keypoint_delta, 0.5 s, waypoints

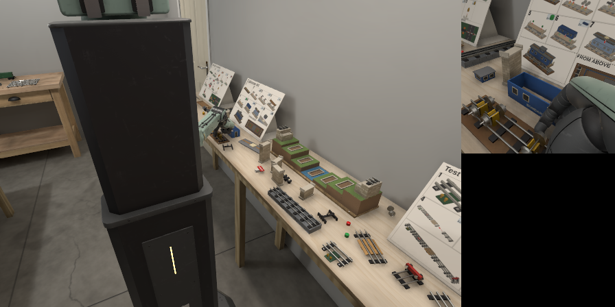R -77 657 1402, -35 87 35, 70 -1 72, 25, tips 20 25 149, 20 85 150, 8 53 81, -13 50 73. Base. Camera 692, -1 50 87, 100 1 0

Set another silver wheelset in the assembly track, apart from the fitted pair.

R500501500497500497503500504t500499500i500501500m500500500r500500499
